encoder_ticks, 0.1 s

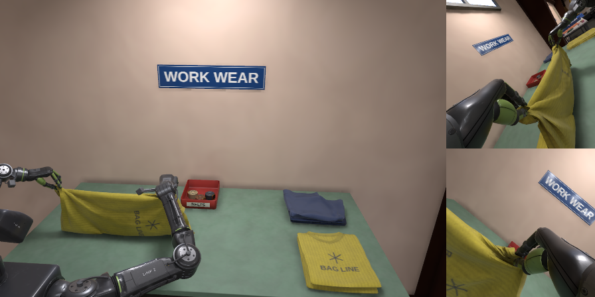R joints 83 55 -59 87 60 -48 23, 670 -303 267, 53 10 -84, 83 16 54, 0, tips 14 36 125, 21 50 126, 5 52 126, -13 48 122, -27 49 109. L joints 83 36 -47 55 107 -66 -45, 669 202 269, 31 -42 -85, -48 70 -52, 0, tips 15 -39 125, 22 -53 127, 2 -50 126, -12 -48 122, -27 -49 110. Torso joints 334. Base. Camera -593 -649 994, 92 6 -37, 7 -100 0
2989,2669,1374,3034,2727,1498,2313,0,14,36,125,21,50,126,5,52,126,-13,48,122,-27,49,109,2996,2457,1516,2675,3266,1301,1539,0,15,-39,125,22,-53,127,2,-50,126,-12,-48,122,-27,-49,110,334,0,0,2048

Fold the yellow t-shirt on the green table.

2965,2703,1374,3086,2733,1487,2330,0,19,72,109,19,31,116,5,41,120,-13,48,122,-27,49,109,2968,2480,1519,2720,3277,1274,1531,0,20,-71,109,20,-33,117,4,-40,120,-12,-47,121,-27,-49,110,334,0,0,2048
